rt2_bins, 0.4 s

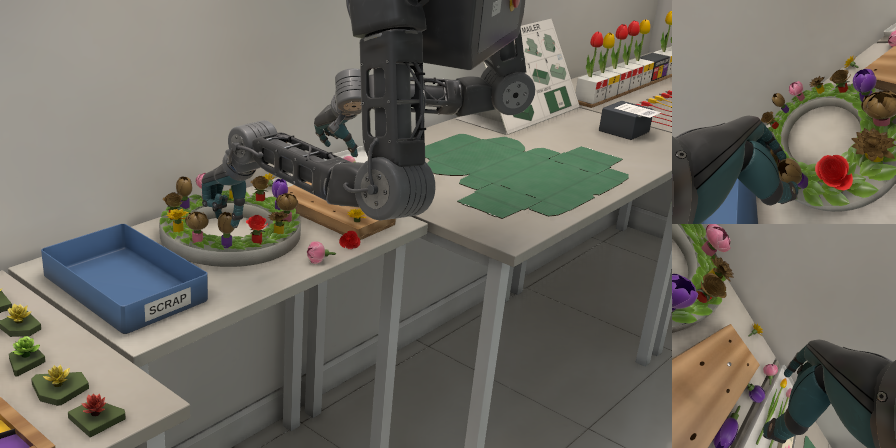R 313 -213 146, -15 -48 -87, 95 -30 0, 47, tips 15 4 125, 15 89 125, 6 44 75, -10 41 66. L 382 167 100, 0 0 -100, -94 35 0, 20, tips 15 -23 124, 15 -73 125, 6 -43 74, -10 -40 65. Base. Camera -508 1560 866, 38 -82 -43, -90 -44 4

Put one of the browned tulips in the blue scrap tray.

0 128 128 128 128 128 128 129 128 128 128 128 128 128 128 128 128 128 128 128 128 128 121 128 128 128 178 128 130 128 128 127 128 128 128 128 128 128 128 128 128 128
